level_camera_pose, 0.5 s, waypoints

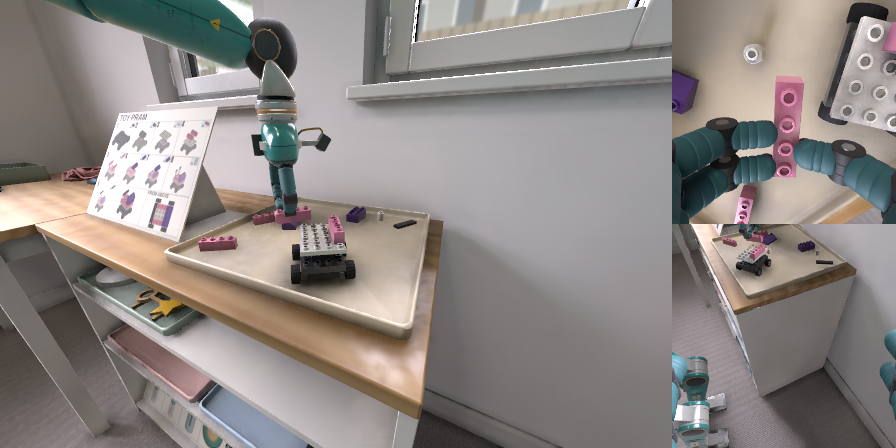R 402 -83 -71, -51 52 68, 78 -5 62, 126, tips 0 -75 146, 12 74 147, -12 74 147. L -86 132 382, 1 100 5, 32 4 -95, 9, tips 0 14 130, 12 -12 131, -12 -12 131. Base. Head 38 22. Camera 211, 0 37 93, 100 0 0
R601479232449552568578495562126t500500500i500500500m500500500 L478533345501600505532504405009t500500500i500500500m500500500 B500500500 E500500

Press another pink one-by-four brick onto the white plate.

R601479232449552568578496562126 L482525339502600506586501450000t500490494i500509496m500509496 E497500
